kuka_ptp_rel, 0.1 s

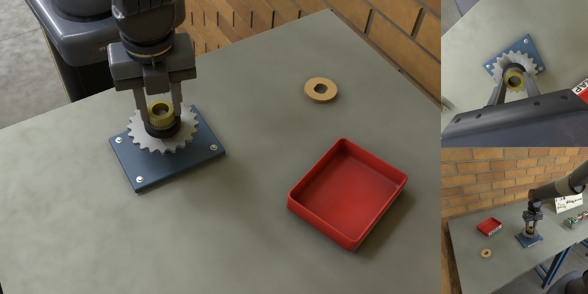R joints 7 30 94 0 57 -167, 474 -51 978, -1 0 -100, 35 94 0, 38. Torso joints 529. Camera 946 -237 1522, -52 32 -79, 54 84 -2

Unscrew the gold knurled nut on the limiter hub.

GRIP(0.0)
